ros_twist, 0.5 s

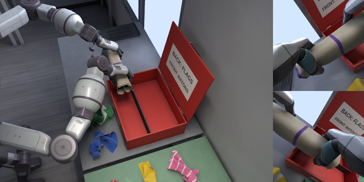R 846 -43 177, 3 1 -100, 100 8 3, 54, tips 22 21 153, 30 97 154, 6 95 154. L 848 160 177, 3 0 -100, -100 7 -3, 55, tips 22 -20 153, 30 -97 154, 6 -96 155. Base. Camera 639 -955 1254, 20 59 -78, 95 -32 0

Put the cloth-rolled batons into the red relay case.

right_twist: {linear: {x: 0.000, y: 0.000, z: 0.000}, angular: {x: 0.00, y: 0.00, z: 0.00}}
right_gripper: {position: 0.040}
right_thumb: {thumb_x: 0.000, thumb_y: 0.000, thumb_z: 0.000}
right_index: {index_x: 0.000, index_y: 0.000, index_z: 0.000}
right_middle: {middle_x: 0.000, middle_y: 0.000, middle_z: 0.000}
left_twist: {linear: {x: 0.000, y: 0.000, z: 0.000}, angular: {x: 0.00, y: 0.00, z: 0.00}}
left_gripper: {position: 0.041}
left_thumb: {thumb_x: 0.000, thumb_y: 0.000, thumb_z: 0.000}
left_index: {index_x: 0.000, index_y: 0.000, index_z: 0.000}
left_middle: {middle_x: 0.000, middle_y: 0.000, middle_z: 0.000}
cmd_vel: {linear: {x: 0.000, y: -0.167}, angular: {z: -0.004}}
